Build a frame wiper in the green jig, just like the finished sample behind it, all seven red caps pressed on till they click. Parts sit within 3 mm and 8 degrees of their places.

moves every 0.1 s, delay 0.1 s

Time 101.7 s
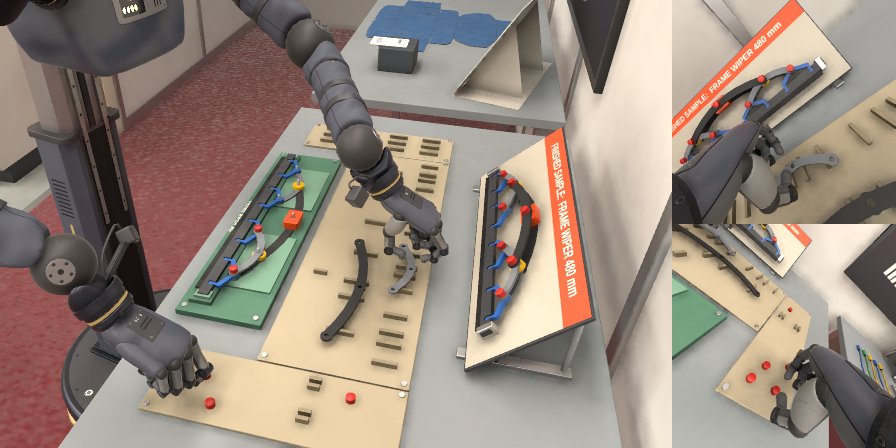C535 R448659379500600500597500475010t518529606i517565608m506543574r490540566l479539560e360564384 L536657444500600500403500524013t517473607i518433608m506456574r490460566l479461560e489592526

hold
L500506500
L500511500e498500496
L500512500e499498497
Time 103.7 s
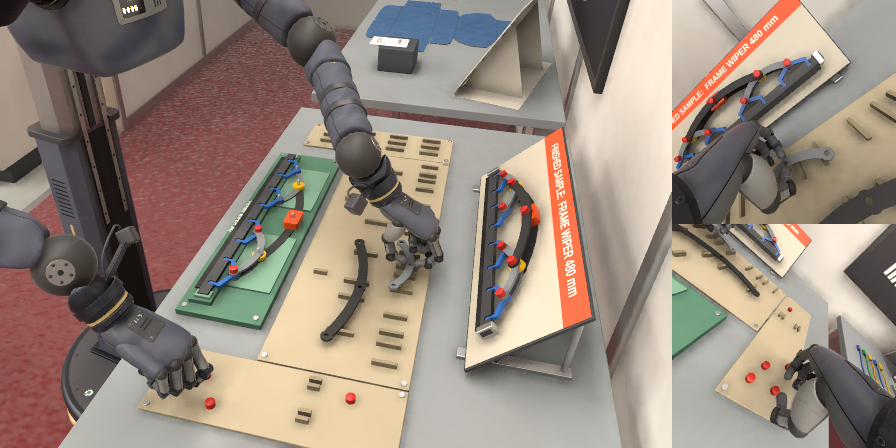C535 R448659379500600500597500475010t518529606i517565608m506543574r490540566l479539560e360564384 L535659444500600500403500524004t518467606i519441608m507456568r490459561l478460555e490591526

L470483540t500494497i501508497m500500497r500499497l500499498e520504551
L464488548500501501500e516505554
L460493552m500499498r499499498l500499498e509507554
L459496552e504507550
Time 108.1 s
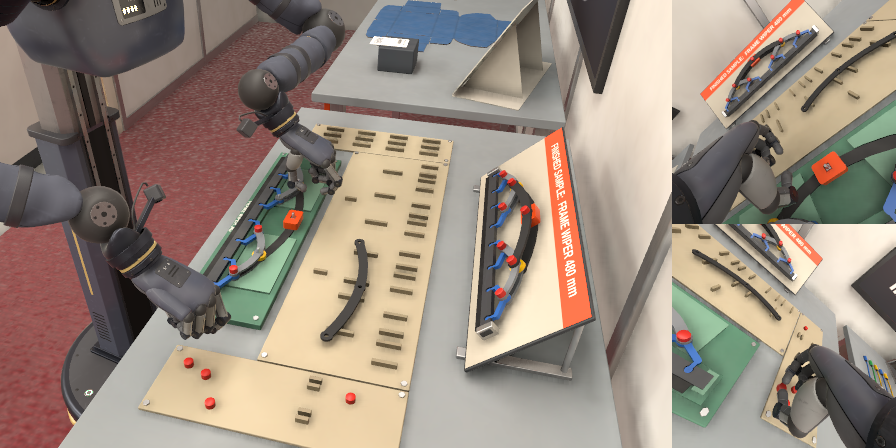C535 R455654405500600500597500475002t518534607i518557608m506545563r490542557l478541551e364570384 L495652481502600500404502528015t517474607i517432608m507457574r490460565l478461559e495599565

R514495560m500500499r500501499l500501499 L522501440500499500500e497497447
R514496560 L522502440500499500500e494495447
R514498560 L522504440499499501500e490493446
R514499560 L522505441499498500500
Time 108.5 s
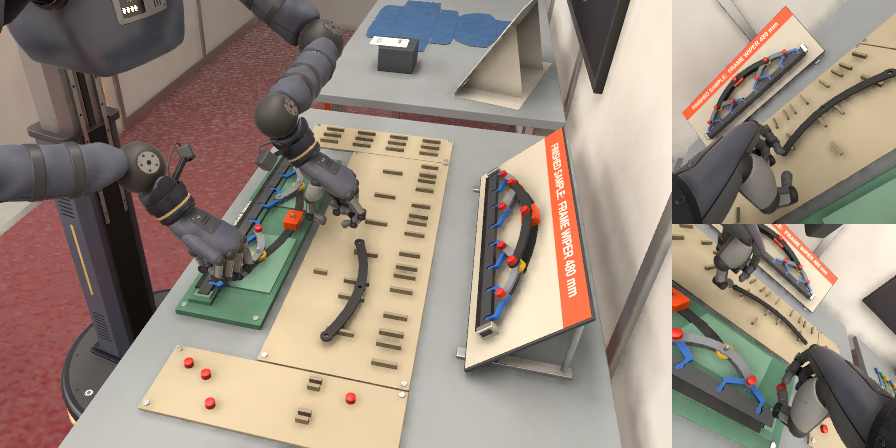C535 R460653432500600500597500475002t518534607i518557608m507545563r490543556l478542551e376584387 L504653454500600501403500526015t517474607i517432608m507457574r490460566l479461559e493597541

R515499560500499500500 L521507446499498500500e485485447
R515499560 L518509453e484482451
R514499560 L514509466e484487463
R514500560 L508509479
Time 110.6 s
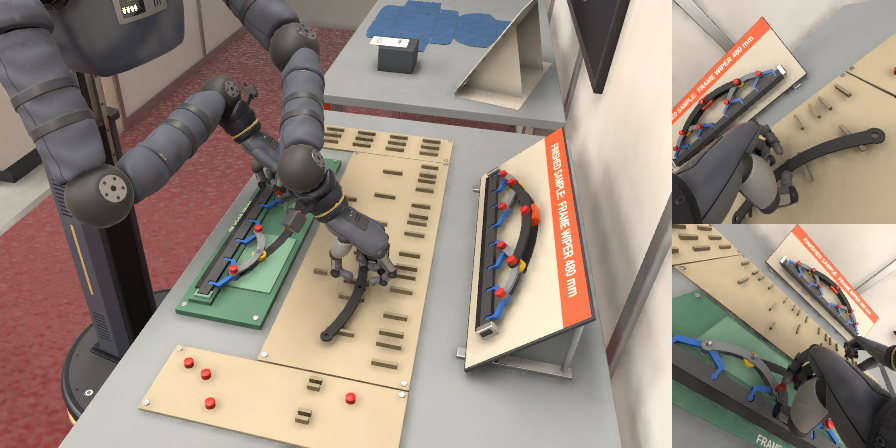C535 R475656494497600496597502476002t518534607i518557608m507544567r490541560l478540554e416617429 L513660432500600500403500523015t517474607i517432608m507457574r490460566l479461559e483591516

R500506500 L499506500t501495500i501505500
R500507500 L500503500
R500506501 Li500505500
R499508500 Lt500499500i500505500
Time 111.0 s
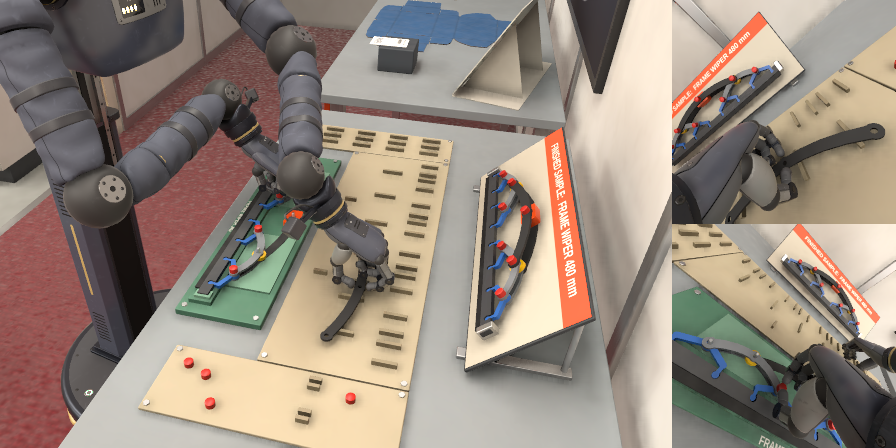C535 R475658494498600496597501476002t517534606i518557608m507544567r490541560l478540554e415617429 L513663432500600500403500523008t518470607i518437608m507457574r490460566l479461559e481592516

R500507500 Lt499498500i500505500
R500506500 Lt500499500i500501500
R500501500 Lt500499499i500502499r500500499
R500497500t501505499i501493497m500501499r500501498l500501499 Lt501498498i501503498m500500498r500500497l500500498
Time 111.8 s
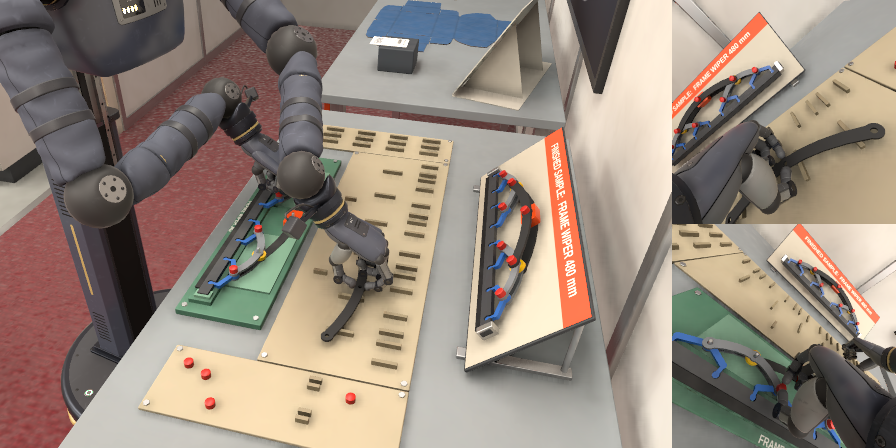C535 R475657494497600496597501476002t518534607i518557608m507545565r490542558l479541552e415617430 L513663432500600500403500523005t518469607i518440608m507457570r490460562l479461556e481592516

Li501506498m500500497r500500497l501499498
Rt501504498i501495497m500500499r500500499
R500501500t500502499i500498499 Lt500494497i501507497m500500497r500499497l500499498
R500503500t500499500i500501500m500500501r500500501
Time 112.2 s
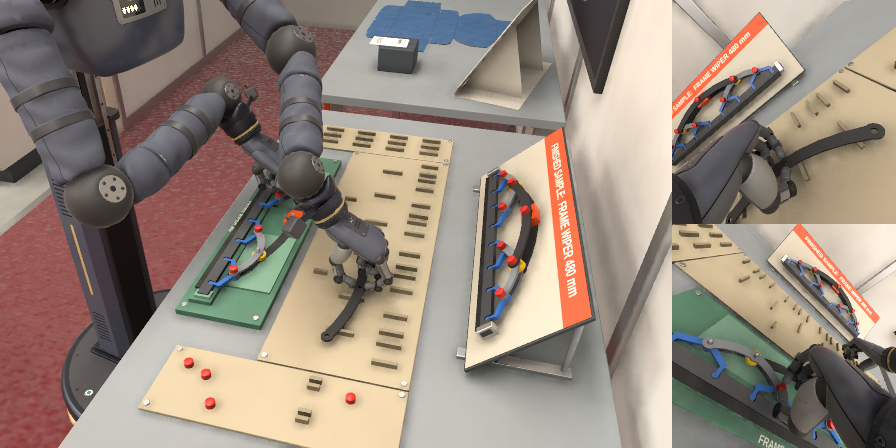C535 R475657494497600496597501476002t518534607i518557608m507545564r490542557l479541552e415617430 L513663432500600500403500523005t518469607i518440608m507457568r490460560l479460554e481592516

Rt500497500i500502500m500500501r500500501 Lm500500497r500499498l500500498
R500499500t500495502i500504500
R500494500t500495501i499505500e505497498 Lm500499498r500499498l500499498
R499489497t500497500i499506500m500499504r500500502l500498502
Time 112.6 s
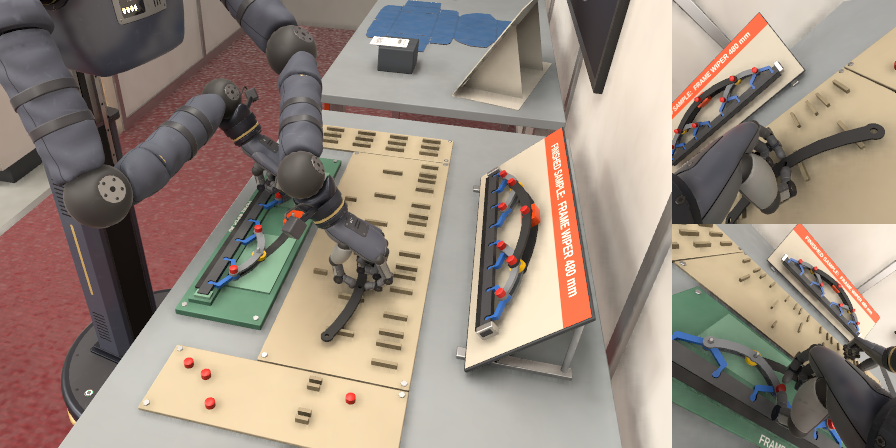C535 R475657494497600496597501476007t518530608i518560608m507545565r490542558l479541552e415617430 L513663432500600500403500524005t518469607i518440608m507457564r490459558l479460552e481592516

R493487481m500499506l500498505
R486487463500501500500t500500499m500499507r500497504 Lm500499499r499499499
R481491449500502500500m500500505r500498504l500500504e470485456
R479495442501503500500r500498504l500500502e462479451
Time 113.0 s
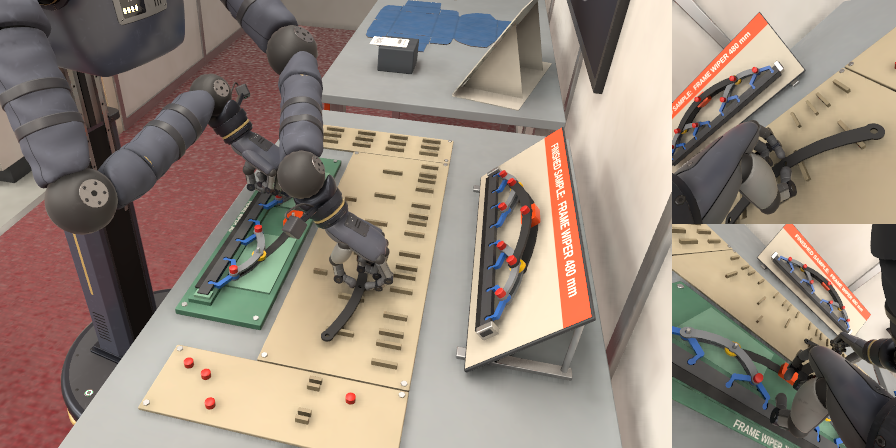C535 R471652483498600496597501475011t518528607i517565608m507544571r491541561l479539556e412615422 L513663432500600500403500523006t518469607i518440608m507455563r490458556l478458551e481592516

R481498439501503499500m500500502l500500502e457474452
R483499439501503500500r500500502l500500502e455469456 L500500500
R486500438500502500500e456465461 L500495500
R487501438500502500500r499500502e457461466 L498488502
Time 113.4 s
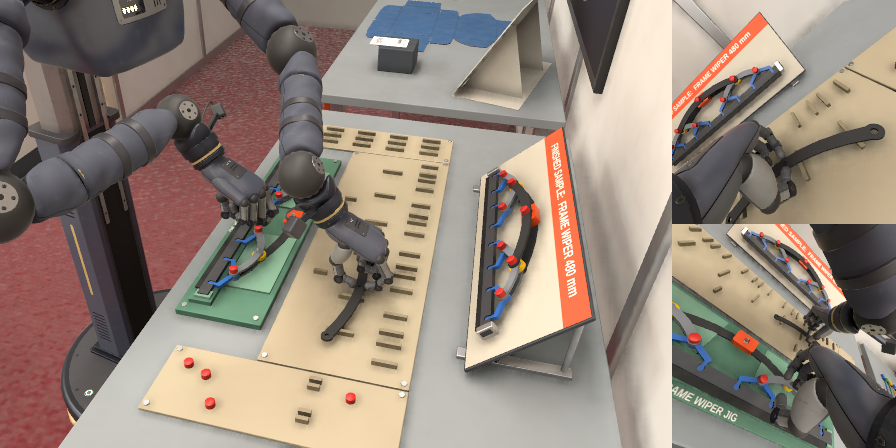C535 R463651456498600497596501471011t518528607i517565608m507543574r491540565l478539559e394604401 L513663432500600500403500523006t518469607i518440608m507455563r490458556l478458551e481592516

R489501439501503499500e459460472 L490481516t500495497i501506497r500499500
R491501440501503499500r500500501 L480478531t500498498i500504498
R494502439500502500500 L472483545m500501502r500500501l500500501
R495503438500502500500 L467489552t501497498i501505498r500501502e520508546
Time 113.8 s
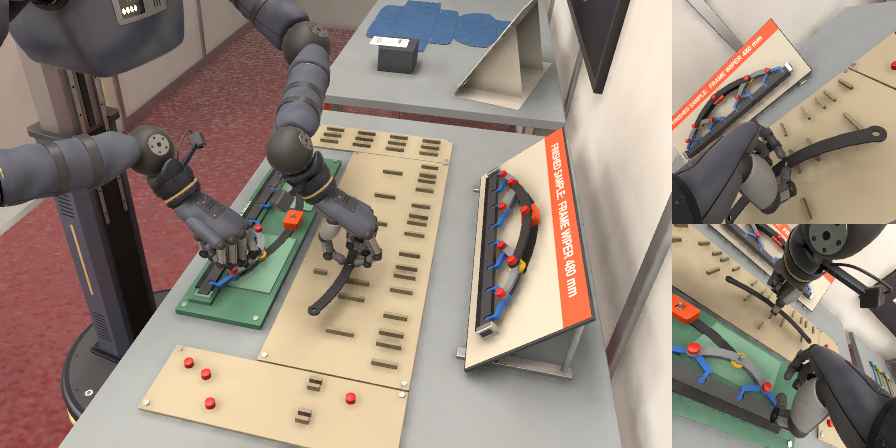C535 R459652429499600498595501468011t518528607i517565608m507543574r490540566l478539560e376587389 L507654440501600499403501523006t518468607i518440608m507455563r490457556l478458551e488593525

R497504437501503499500 L465494556t500496498r500500501
R499504436501503499500 L464498555t500495497i501506497
R501505436500502500500 L466501552m500499499r500499499l501500499
R502506437500502500500 L470503547t500494497i501507497e502508533
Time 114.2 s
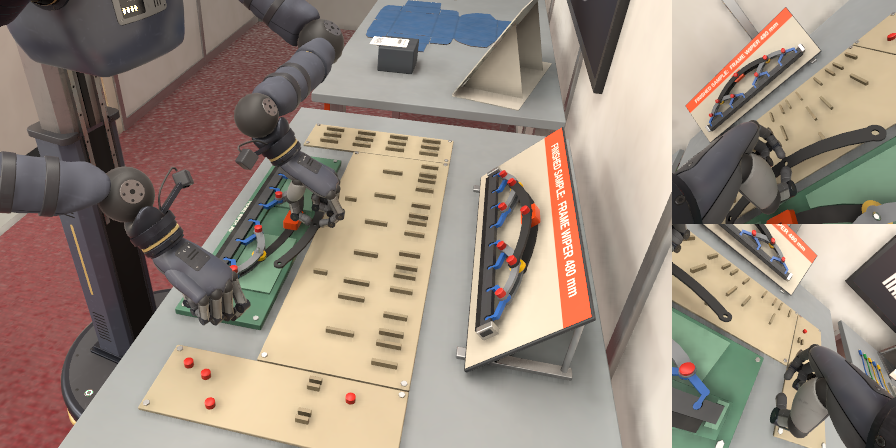C535 R458654401499600499593501464011t518528607i517565608m507543574r490540566l478539560e366574385 L492652464501600499403501524006t518468607i518440608m507456564r490457557l478458552e494597545

R504507442500503499500 L477506536e501505524
R505508448 L485508523m500500499r500500499
R504510462500502500500 L492506511t501495497i501506497
R503509476 L497502504t501497498i501504498
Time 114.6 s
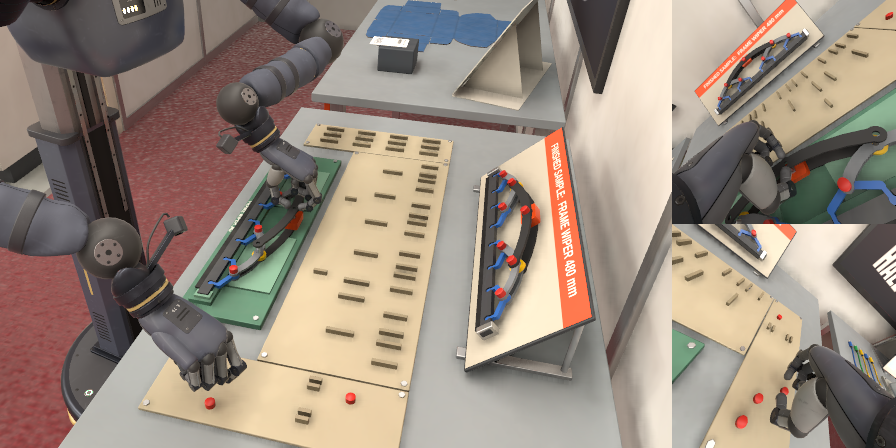C535 R460657377500600500592500461011t518528607i517565608m507543574r490540566l478539560e366571384 L483654477501600499403501523006t518468607i518440608m507455563r490457556l478458551e494601556

R502505489 Lm500501501r500500501l500500501
Lm500501503r500501502l500501502
R499500500 Lt500498498
Lr500501502l501501502
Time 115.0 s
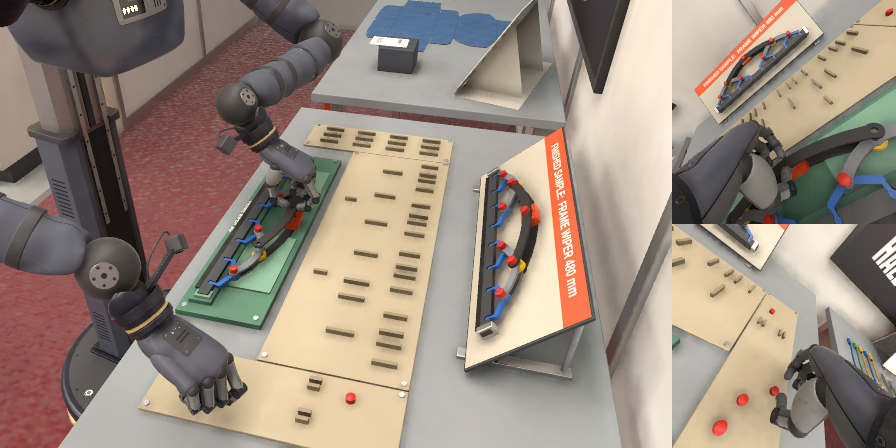C535 R461659373500600500592500461011t518528607i517565608m507543574r490540566l478539560e368572384 L483655478500600500403500523006t518469607i518440608m507456565r490458558l478459553e494601557

hold
hold
R500506501 L500501500500501499500
R500511501 L500502501500501498500
R500512500 L500503500
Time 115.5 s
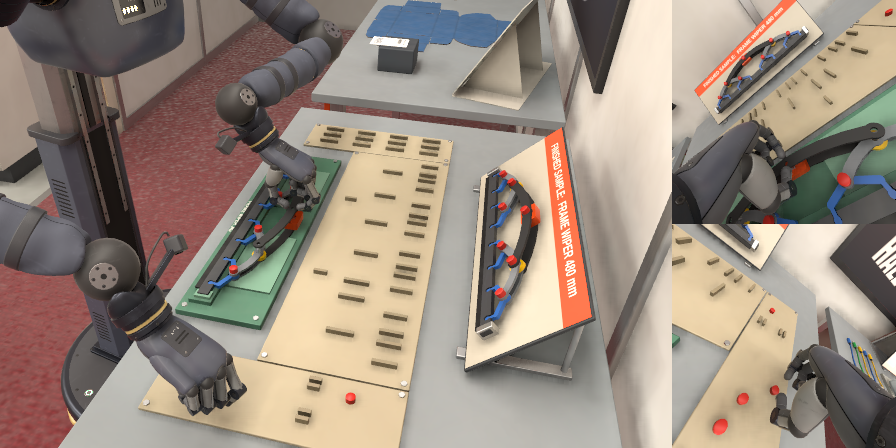C535 R461660373500600499592500460011t518528607i517565608m507543574r490540566l478539560e368572384 L483655478501600500403501524006t518469607i518440608m507456566r490459559l479460554e494601556

R500510500t500505500i501495500 L500503500
R500507500 L500504500
R500503500i501495500 L500506501
Rt500502500i500495500 L499507501
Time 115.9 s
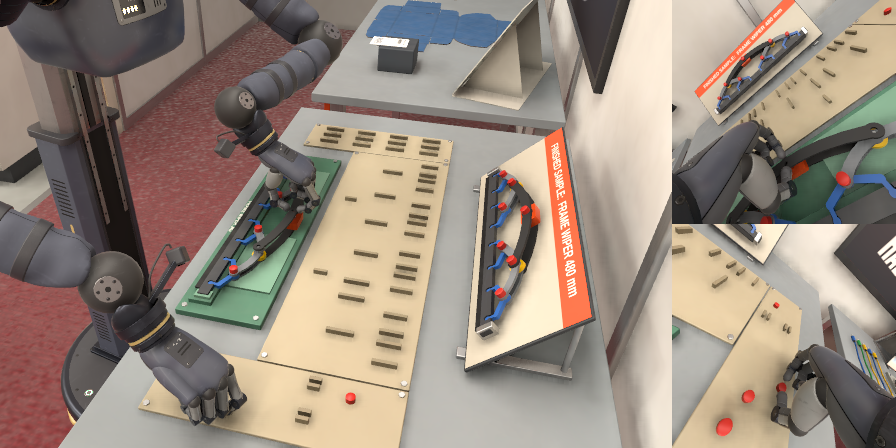C535 R461664373499600500592500460006t518532607i518562608m507543574r490540566l478539560e370575384 L483656478502600500403502524006t518469607i518440608m507456566r490459559l479460554e493601556

Ri500495500 L500506500
Rt500498499i500499499 L500503500
Rt500500498i500498498m500500499r500501499l501500499
Rt501503497i501496497m500500497r500500497l501500497
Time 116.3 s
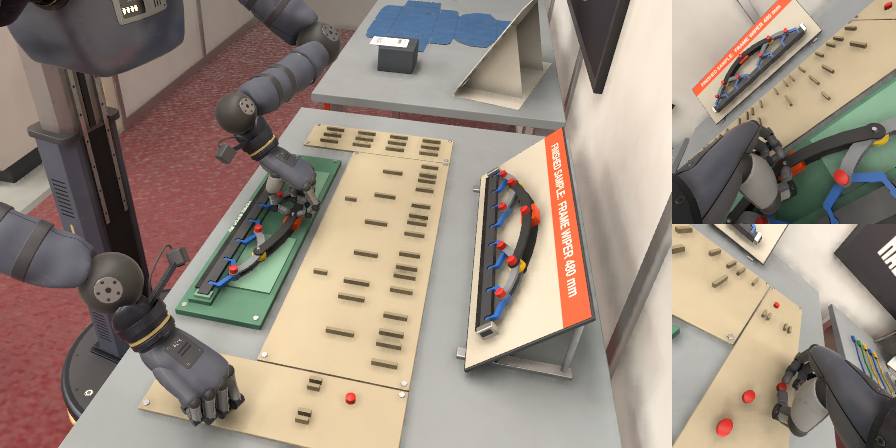C535 R461664373500600500592500460003t518532607i518558609m507543574r490540566l478539560e370575384 L483659478502600500403502524006t518469607i518440608m507456566r490459559l479460554e493602557

Rt501505497
Rt500503499m500500497r500500497
Rt500504499i501494498m500500497r500500497l500500498
R500499501t499505499i501493497m500500497l500500498 Lt499498499i500503499m500500501
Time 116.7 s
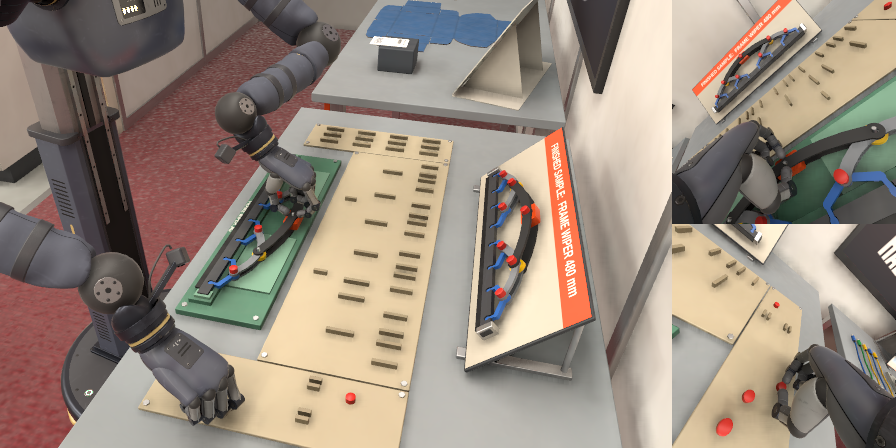C535 R461664373500600500592500460002t518534605i519558608m507544571r491540563l479539557e370575384 L483659478502600500403502524006t518469607i518440608m507456566r490459559l479460554e493602557

R500494500t500505498m500500497r500500497l500501498 Lt500499500i500501500
R500488503i501493496m500500497r500500497l501501498 L500499500t500501500i500499500m500500499
R502480517501499499500e497488497 Lt500503501i500498500m500500499
R504477534501498500500m500500497r499501497l500501498e496490498 L500497500t500504500i500496500
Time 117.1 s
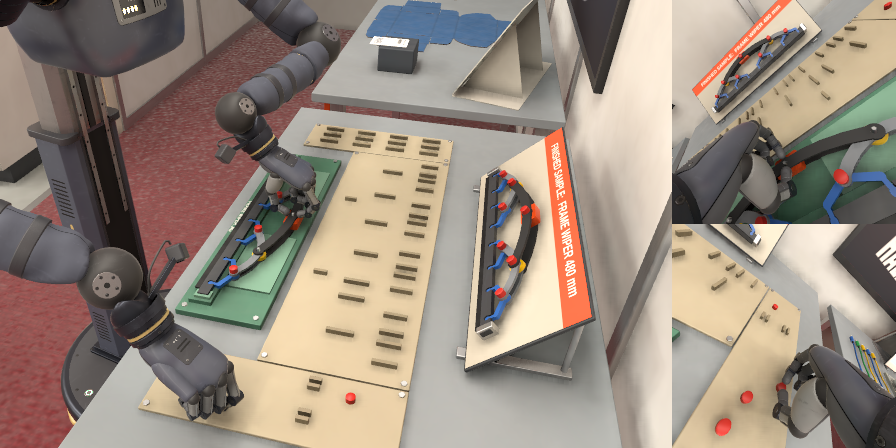C535 R461662373500600500592500460002t517534606i518557608m507544567r491540560l479540554e369573384 L483659478502600500403502524006t518469607i518440609m507456566r490459559l479460554e493602557

R506480548500497500500 L500494501t499505500i499493499m500500503r500500502l500500502
R507486557500496500500 L500489502t499501499i499496499m500500506l500501504
R508491560500496500500m500501498r500501499l500501498 L504478509500501500500t499508499i499490499m500500506
R508494560500496501500 L508468518500503500500m500500505r500500502l501501503e515483519
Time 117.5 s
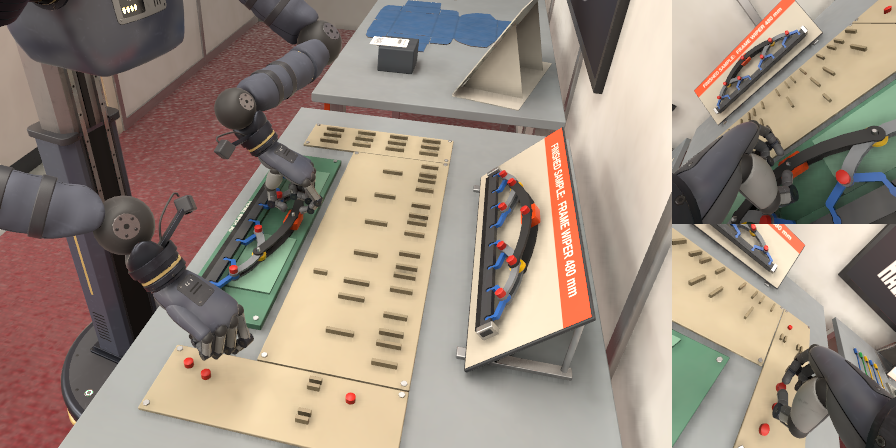C535 R463653393500600500593500464002t518534606i518557608m507544564r490541557l478541552e368572384 L483656478502600500403502524013t517473607i517434608m507456568r490459561l479460555e493601557

R508496561500496501500 L515467531500504500500t499507500i499493500l500500502e518477534
R508497561500496500500r500502499 L520472542500505501500t499502500m500500502r500500502e516474549
R507499562500496500500 L522477548500505501500r500500502l500500501e511472559
R507501560500496500500e529528512 L523481550500506501500r500500502e503469564
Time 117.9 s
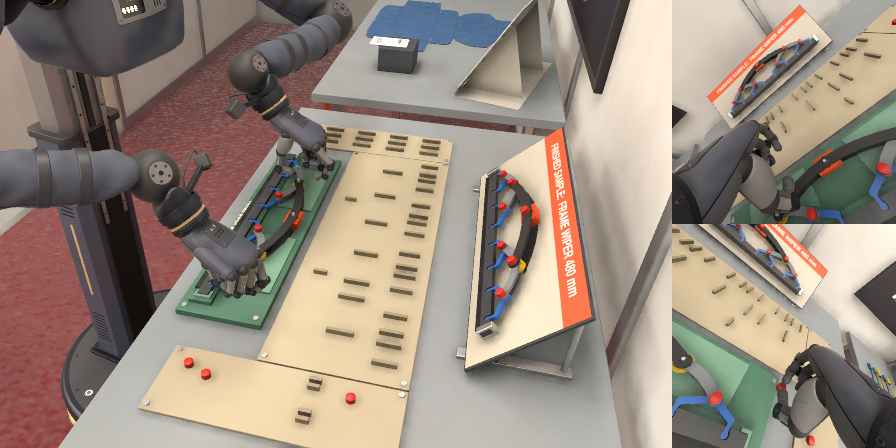C535 R466651419500600500595500470002t518534606i518557608m507545563r490542556l478542551e375581386 L489643491502600500405502530025t517481607i516426608m507456573r490459563l478461559e500592571

R507502554500497500500e529527514 L524485550500506501500e496466567
R506504547500497500500e526525516 L524487550500506500500r500501501e488464567
R504506535 L524489551501506500500r500501501
R502507522500498500500 L524491552501506501500
